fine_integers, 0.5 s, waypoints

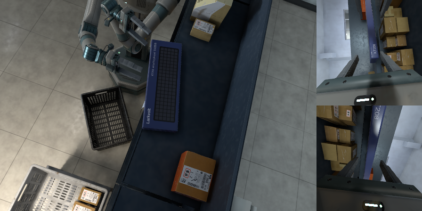R 787 180 1571, 17 99 0, 0 0 100, 85. L 591 167 1599, 46 88 -5, 5 -8 -100, 85. Camera 1324 258 2612, -36 4 -93, -22 97 13
78687,17996,157118,1851,21328,21344,8501,59143,16650,159908,-16075,3286,-4330,8477

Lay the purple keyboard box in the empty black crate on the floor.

78805,17928,156961,1954,21282,21304,8501,57592,17338,157599,-15385,3507,-3425,8477
